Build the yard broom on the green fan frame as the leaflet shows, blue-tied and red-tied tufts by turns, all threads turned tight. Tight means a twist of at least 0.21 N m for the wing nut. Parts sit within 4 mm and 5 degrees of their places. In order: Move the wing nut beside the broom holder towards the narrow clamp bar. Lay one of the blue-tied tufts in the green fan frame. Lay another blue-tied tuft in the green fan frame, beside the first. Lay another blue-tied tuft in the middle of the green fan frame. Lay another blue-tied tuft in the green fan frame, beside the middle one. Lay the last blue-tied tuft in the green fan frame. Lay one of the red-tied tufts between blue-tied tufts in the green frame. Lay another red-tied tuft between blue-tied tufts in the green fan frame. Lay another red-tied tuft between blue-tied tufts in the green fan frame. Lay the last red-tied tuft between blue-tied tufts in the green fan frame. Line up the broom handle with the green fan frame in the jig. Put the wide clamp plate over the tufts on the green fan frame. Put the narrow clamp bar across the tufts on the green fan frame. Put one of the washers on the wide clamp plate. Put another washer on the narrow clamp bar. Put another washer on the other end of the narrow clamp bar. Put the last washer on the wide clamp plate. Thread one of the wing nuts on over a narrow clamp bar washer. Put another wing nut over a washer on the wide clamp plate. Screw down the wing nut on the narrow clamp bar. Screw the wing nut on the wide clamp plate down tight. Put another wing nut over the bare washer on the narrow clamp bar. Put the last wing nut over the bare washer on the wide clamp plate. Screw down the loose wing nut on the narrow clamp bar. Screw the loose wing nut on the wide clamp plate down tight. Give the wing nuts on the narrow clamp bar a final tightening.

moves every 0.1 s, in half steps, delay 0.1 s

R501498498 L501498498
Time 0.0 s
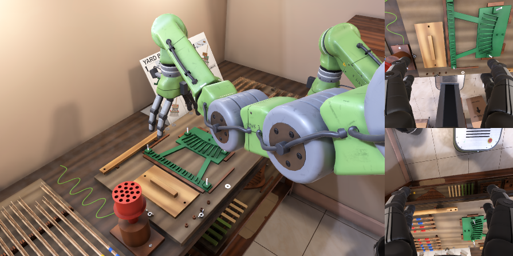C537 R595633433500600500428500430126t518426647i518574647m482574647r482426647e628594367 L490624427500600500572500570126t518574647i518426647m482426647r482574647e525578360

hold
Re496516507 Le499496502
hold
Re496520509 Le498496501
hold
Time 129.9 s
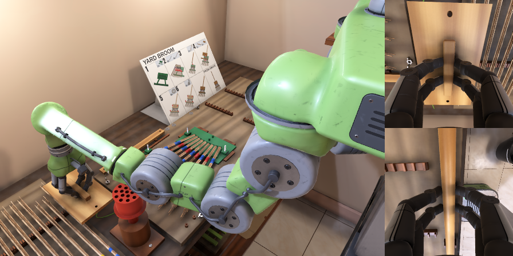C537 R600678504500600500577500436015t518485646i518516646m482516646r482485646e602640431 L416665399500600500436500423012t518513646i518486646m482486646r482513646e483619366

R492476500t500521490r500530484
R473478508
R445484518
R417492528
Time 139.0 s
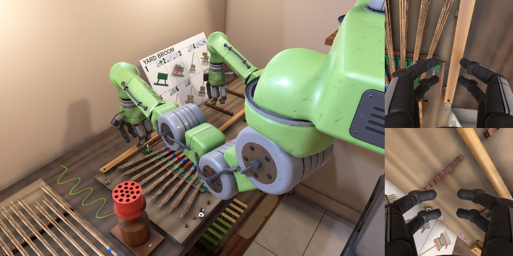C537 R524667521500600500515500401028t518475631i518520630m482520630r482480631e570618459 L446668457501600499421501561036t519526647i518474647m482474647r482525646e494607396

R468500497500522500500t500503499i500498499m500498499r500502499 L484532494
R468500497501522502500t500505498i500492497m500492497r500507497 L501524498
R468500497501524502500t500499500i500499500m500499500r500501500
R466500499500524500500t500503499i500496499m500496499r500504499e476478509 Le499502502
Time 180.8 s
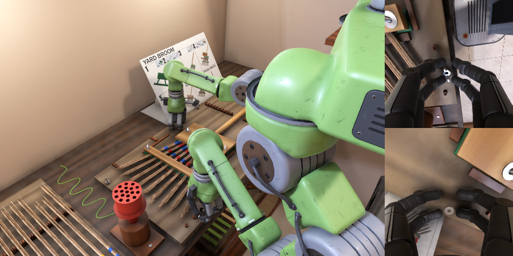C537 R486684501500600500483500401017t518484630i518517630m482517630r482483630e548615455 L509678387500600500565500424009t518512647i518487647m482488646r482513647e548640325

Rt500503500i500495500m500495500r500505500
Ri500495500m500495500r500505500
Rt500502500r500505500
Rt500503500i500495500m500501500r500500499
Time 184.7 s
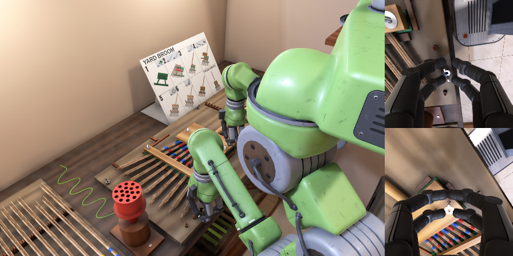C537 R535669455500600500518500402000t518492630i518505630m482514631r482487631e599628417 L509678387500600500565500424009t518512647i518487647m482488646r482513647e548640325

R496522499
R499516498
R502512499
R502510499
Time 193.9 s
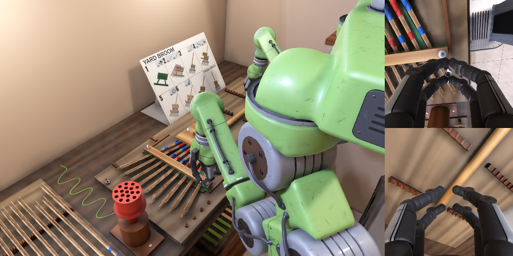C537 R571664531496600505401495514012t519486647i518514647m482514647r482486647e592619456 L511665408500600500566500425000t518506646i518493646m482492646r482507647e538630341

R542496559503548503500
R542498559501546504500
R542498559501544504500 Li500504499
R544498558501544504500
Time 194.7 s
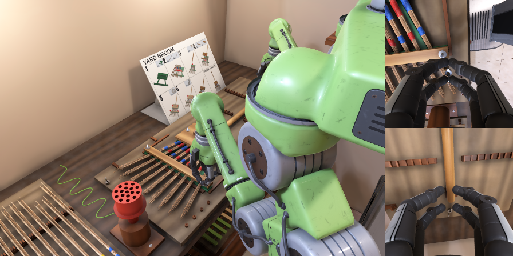C537 R589664555495600507429491569012t519486647i518514647m482514647r482486647e598610474 L511665408500600500566500425000t518506646i518493646m482492646r482507647e538630341

R542502557501534504500
R534518546501526502500
R524538533502514499500
R511544516504506499500
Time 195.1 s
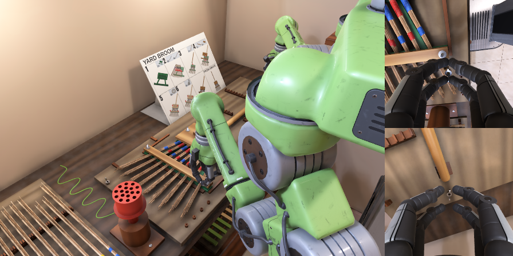C537 R599667568494600508449491586012t519486647i518514647m482514647r482486647e602605486 L511665408500600500566500425000t518506646i518493646m482492646r482507647e538630341

R501540504
R498524499
hold
hold
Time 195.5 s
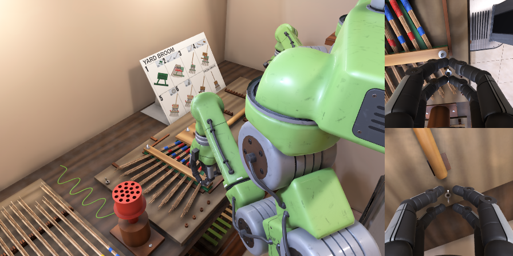C537 R600675570495599509451490586012t519486647i518514647m482514647r482486647e602607487 L511665408500600500566500425000t518506646i518493646m482492646r482507647e538630341

hold
hold
hold
R498496494 L499500496
hold
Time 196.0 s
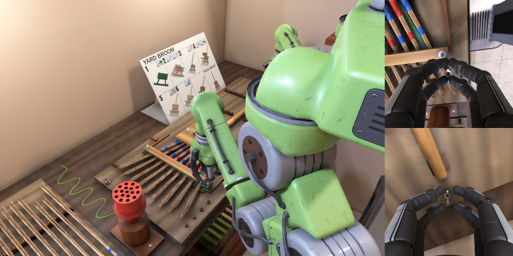C537 R600674569495599509450489586012t519486647i518514647m482514647r482486647e602607486 L511665408500600500566500425000t518506646i518493646m482492646r482507647e538630341

R499496496
hold
hold
R501504496 L505500509502500499500
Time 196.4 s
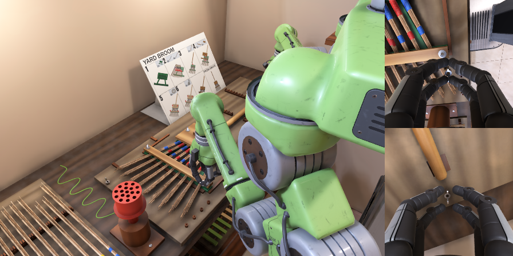C537 R599674569495599509450490586012t519486647i518514647m482514647r482486647e602607486 L511665408500600500566500425000t518506646i518493646m482492646r482507647e538630341

R499508496 L509502522
R499514498 L513506530503500497500
R499516498 L512508528
R501514496 L508508519503500497500
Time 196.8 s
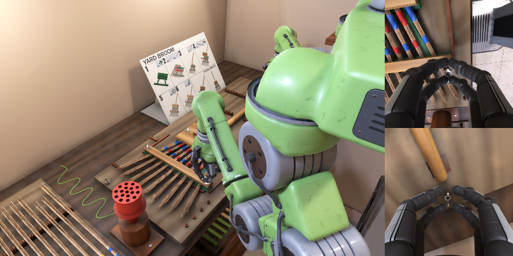C537 R599677569495599509450490586012t519486647i518514647m482514647r482486647e602609486 L513666413502600501566500425000t518506646i518493646m482492646r482507647e537632345

R501508496 L504506507
R501502498501500502500e501506504 L502504499e500494500
Re501504504 L501504498e501492498
L501506498e499500498
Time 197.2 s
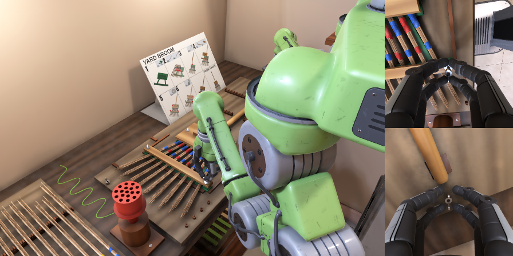C537 R599679569494599509450489586012t519486647i518514647m482514647r482486647e602610486 L514667415503600502566500425000t518506646i518493646m482492646r482507647e537632346

Re501498502 L499508498e499508502
L499510496
L499510496
L501508498
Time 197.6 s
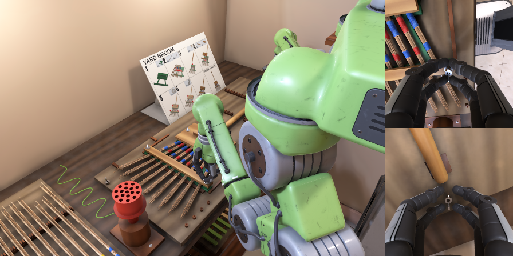C537 R599679569494599509450489586012t519486647i518514647m482514647r482486647e602610486 L514670415503600502566500425000t518506646i518493646m482492646r482507647e537634345

L501506498500504500500e500496500
Re499504502 L501504496500524500500e501488498
L502502493500550500500
L502502491500580500500
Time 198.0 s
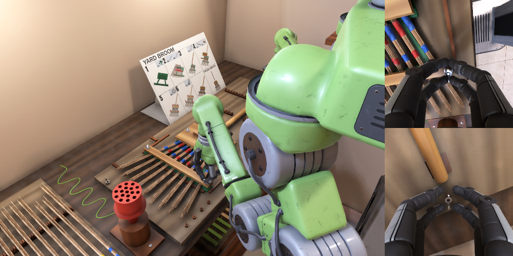C537 R599679569494599509450489586012t519486647i518514647m482514647r482486647e602610486 L514670414503600501552500414000t518506646i518493646m482493646r482508646e537632344

L500502492500604500500e500490500
L500502492500614500500e499498502
L497502490500618500500e499498502
L497502490500618500500e499498502
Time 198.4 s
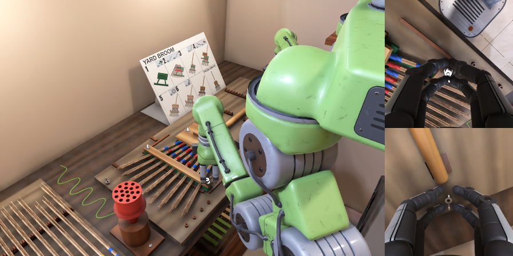C537 R599679569494599509450489586012t519486647i518514647m482514647r482486647e602610486 L514670413503600499475500403000t518506646i518493646m482493646r482508646e537630344

L496502493500618500500e499500502
L494502493498618501500e499500502
L494502493498618501500e499500502
L494502495500616500500e499500502
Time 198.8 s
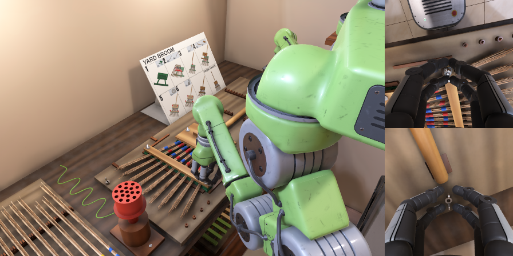C537 R599679569494599509450489586012t519486647i518514647m482514647r482486647e602610486 L513670412501600497410499456000t518506646i518493646m482493646r482508646e537630344

L495502497500616500500i500503499e499500502
L496502499500618500500e499502502
L496502499498618501500e499502504
L496500501498618501500i500503498e499502502
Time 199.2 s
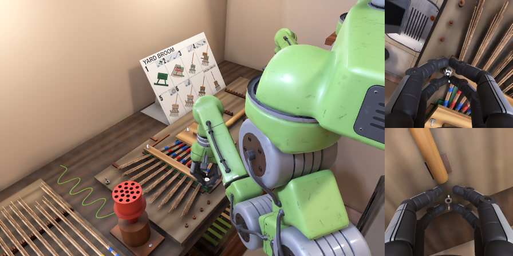C537 R599679569494599509450489586012t519486647i518514647m482514647r482486647e602610486 L511670412498600498408499538000t518506646i518493646m482493646r482508646e537630344

L496502501500618500500e499502502
L497502503500616500500e500502500
L499500502500616500500e501502502
L501502502500616500500e499504502
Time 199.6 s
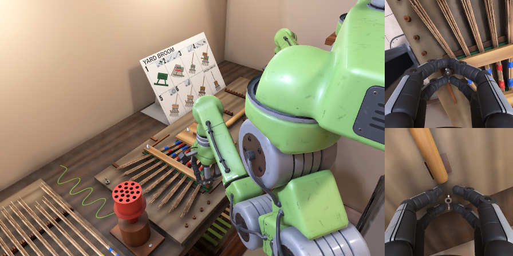C537 R599679569494599509450489586012t519486647i518514647m482514647r482486647e602610486 L510670414497600500469499595000t518506646i518492646m482493646r482508646e537630344

R499498496 L501502502500616500500e500502500
L501502504501616502500e500500500
L503502503501616502500e500502500
L504502501500616500500i500504499e500504500
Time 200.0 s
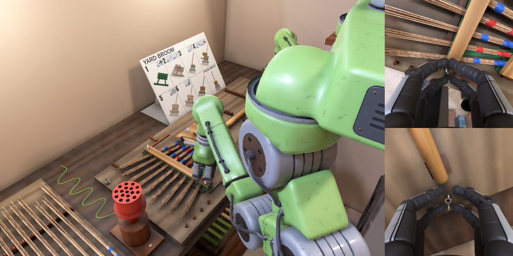C537 R599679569494599509450489586012t519486647i518514647m482514647r482486647e602610486 L511670415497600502542500591000t518506646i518492646m482493646r482508646e537631344

L504502501500608500500e501500502
L501502498500570500500
L501500496
hold
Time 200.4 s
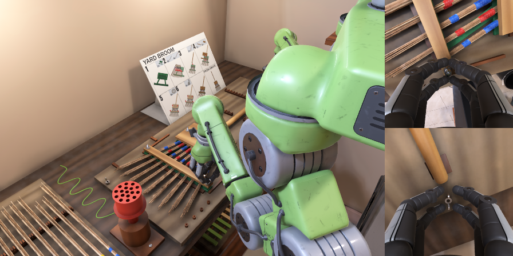C537 R599679569494599509450489586012t519486647i518514647m482514647r482486647e602610486 L512670416499600503587500549000t518506646i518493646m482493646r482508646e537630344

hold
Rt500503500i500497500m500497500r500503500
Rt500505500i500495500m500495500r500505500 Lt500500499i500501499m500501499r500498498
Rt500505500i500494500m500495500 Lt500506500i500496500m500496500r500503499
Rt500505500i500494500m500495500r500505500 Lt500509500i500493500m500493500r500506500
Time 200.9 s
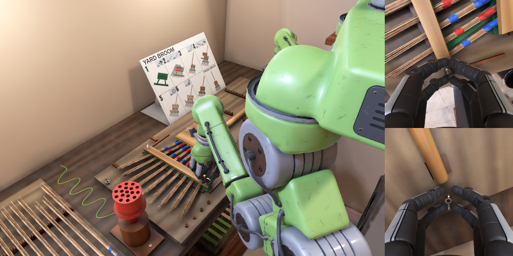C537 R599679569494599509450489586004t519490647i518510647m482510647r482489647e602610486 L512670415499600503587500549000t518507646i518492646m482492646r482509646e537630344

Rt500505500i500494500m500495500r500505500 Li500493501m500492501r500506501
Rt500505500m500495500r500505500 Lm500495501r500505501
R501494498t500501499i500497498m500497498r500503498 Lr500502501
R501476498t500502498i500495497m500495497r500505497 Lr500501500
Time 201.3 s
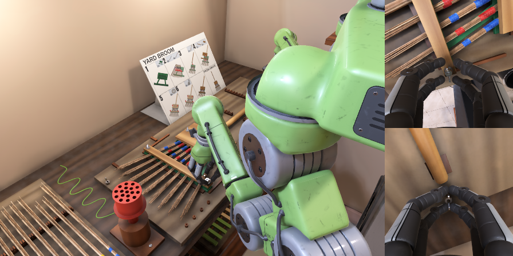C537 R599679569494599509450489586000t519493647i518507648m482508647r482492647e602610486 L512671415499600503587500549013t518515646i518486647m482485646r482515647e537630344

R499454496 L499496498
R485432486500496500500 L499492498
R469424472499492498500 L499486496500494500500e496504507
R441448446499484498500 L496480495498458499500e495508518
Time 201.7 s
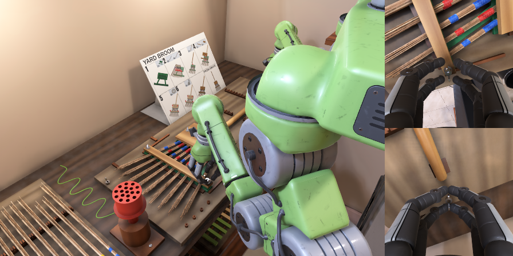C537 R597669568494599509449489585000t519493646i518506646m482508646r482492646e602608485 L512670415499600503587500550013t518515646i518485647m482485647r482515647e537630344

R414478425499474496500 L494476493495418497500
R400496415497468497500 L492484494497398497500
R398498413497466497500 L492494494499394498500
R398500413496464495500 L495498491500394500500
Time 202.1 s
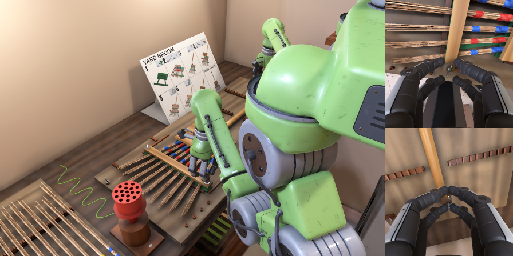C537 R576664551496600508431491572000t519493646i518506646m482508646r482492646e592612470 L510666414500600500535500594014t518515646i518485647m482485647r482515647e536631347

R398500413496460495500 L497498488500396500500
R400498413497458497500 L498500486500396500500
R400498413497460497500e464514456 L500500485500396500500
R398498413497460497500e464512461 L504500486500394500500
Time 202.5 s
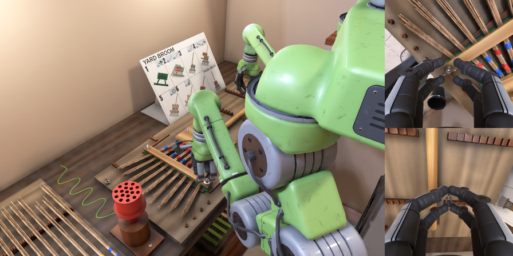C537 R555664534497600506413494549000t519493646i518506646m482508646r482492646e585615459 L509666412500600500460500592014t518515646i518485647m482485647r482515647e536631346

R398500413495458497500e465506464 L507498488502394499500
R398500413495458497500 L509498487502394499500
R398500413497460497500 L511500486500396500500
R398498413497460497500 L514504490500396500500
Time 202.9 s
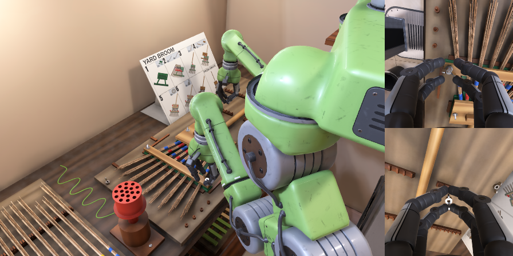C537 R535664518498600504403497525000t519493646i518506646m482508646r482492646e579616453 L511666410500600501411500545014t518515646i518485647m482485647r482515647e537632343

R400498413496462499500 L515508494499402498500
R400498415496464499500 L509506495499436498500
R403498416498464499500
R411498422498468499500
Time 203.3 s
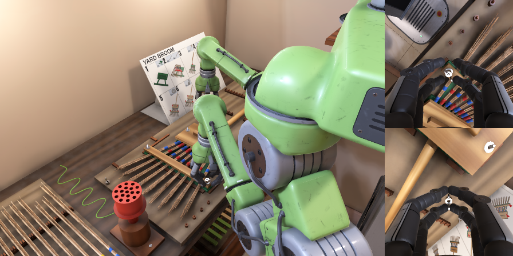C537 R511664499500600502400500494000t519493646i518506646m482508646r482492646e567614447 L513667409500600500400500490014t518515646i518485647m482485647r482515647e538633342

R422500431498476501500
R441502448498484501500 L502500499
R463506467499492502500 L502500499
R483504484499496502500
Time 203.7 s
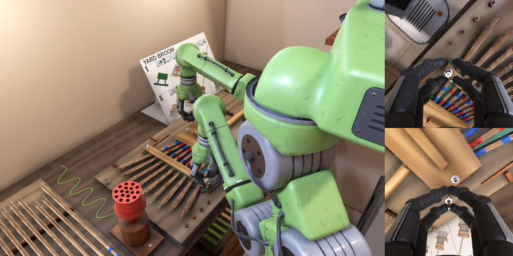C537 R498664489501600501402501481000t519493646i518506646m482508646r482492646e561613445 L513667409500600500400500490014t518515646i518485647m482485647r482515647e538633342

hold
hold
hold
hold
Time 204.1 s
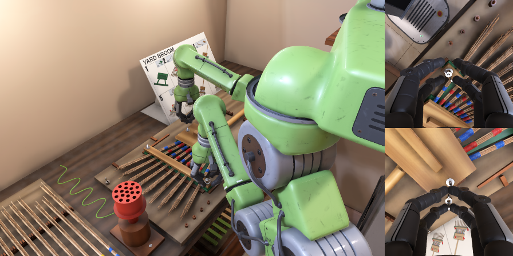C537 R496665487500600500402500480000t519493646i518506646m482508646r482492646e560613444 L513667409500600500400500491014t518515646i518485647m482485647r482515647e538633342

hold
R502500499
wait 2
R502498499
hold
R503498497 L499502498500508500500
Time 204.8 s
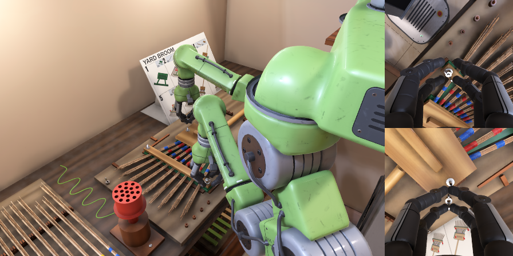C537 R496665488500600500402500480000t519493646i518506646m482508646r482492646e560613444 L513667409500600500400500491014t518515646i518485647m482485647r482515647e538633342

R502500487498500501500e501506498 L494512500500550500500
R503502476496500501500e504508493 L486522502501594502500
R504508470496500501500e505512490 L485518504501612502500
R502508470496502501500 L487508506500612500500
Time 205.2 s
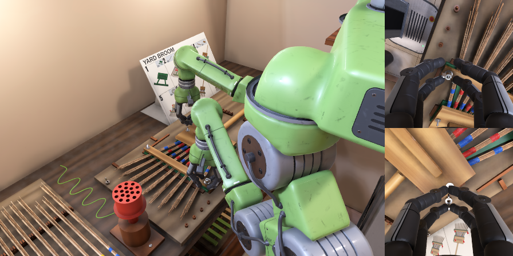C537 R497666484499600498402499480000t519493646i518506646m482508646r482492646e561615443 L510671410500600500411500545014t518515646i518485647m482485647r482516647e538632342

R502508479496500501500 L488502510500610500500e495490510
R501506489 L491500511501610502500r500499500e494502514
R501506498 L494500514502612501500e494502514
R502504499 L496500516500612500500r500498500e494500514
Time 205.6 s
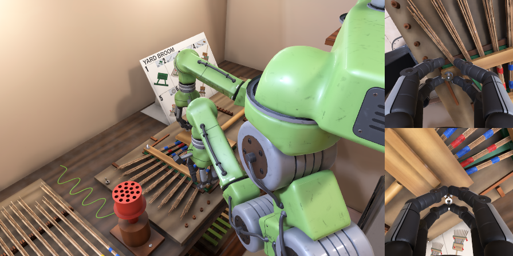C537 R497668481499600497402498480000t519493646i518506646m482508646r482492646e562616442 L508671412500600500472500596014t518515646i518485647m482485647r482516647e537631344

R502506499 L500500515500610500500e494500514
R501508498 L504500513501610502500e495498512
R501508498 L508498514502612501500e496498509
R501508498 L510498514500612500500m500501500e496500509
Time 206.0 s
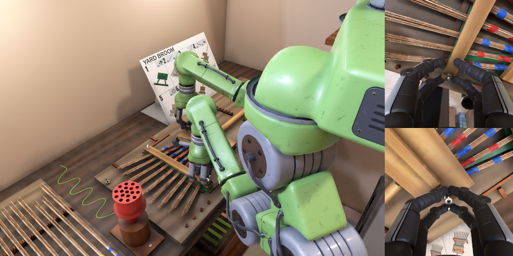C537 R496669481499600496402498480000t519493646i518506646m482508646r482492646e562617442 L508671416500600500551500586014t518515646i518485647m482485647r482516647e536630347

R502508499 L514500511500612500500r500498499e498498509
R502506499500504500500 L512498507500594500500e499498504
R500502500500524500500 L504494499502516499500r500497499e499506502
R499502498500550500500 L491490492502430499500
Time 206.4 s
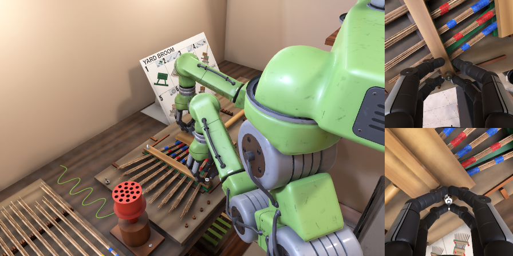C537 R496671481498600497401498487000t519493646i518506646m482508646r482493646e562617441 L510671418500600500588500548014t518515646i518485647m482485647r482516647e536630348

R498502499500580500500 L488488487500386500500
R498502501500604500500 L491488484500378500500r500499500
R499502502498616501500 L495488483500378500500r500501500e501504496
R501500502498618501500e502488499 L499488482500378500500e504496491
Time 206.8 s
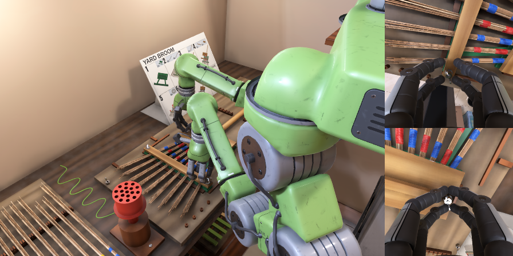C537 R495671481496600498416498554000t519493646i518506646m482508646r482493646e562614441 L508668415500600501521499598014t518515646i518485647m482485647r482513646e536633347

R501500502500618500500e499500498 L503488480500380500500e505494488
R501502502500618500500e499508498 L507490481500380500500r500501500e505494488
R501502504500616500500e500508500 L512492484499378498500e505494488
R501502504500616500500e498508501 L514496485499378498500e505496488
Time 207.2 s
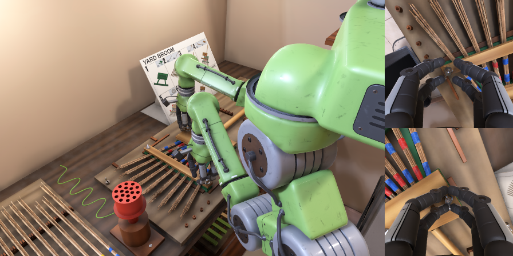C537 R495671482496600501475498597000t519493646i518506646m482509646r482493646e562614441 L509666411500600501446499584014t518515646i518485647m482485647r482515646e537632345

R503502503500616500500 L516498489500380500500e504500491
R502502501500610500500e498494501 L516500491500386500500e504498493
R502500499501570502500t500502499 L511500495499428498500
R501500498501528502500
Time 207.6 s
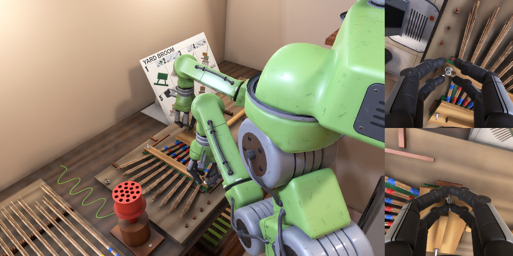C537 R495671483498600504554498584000t519493646i518506646m482509646r482493646e562614441 L512666409500600501401500513014t518515646i518485647m482485647r482515646e538632342

L502498499500496500500
hold
L501500498
Ri500497498r500503499 L501500498500492500500
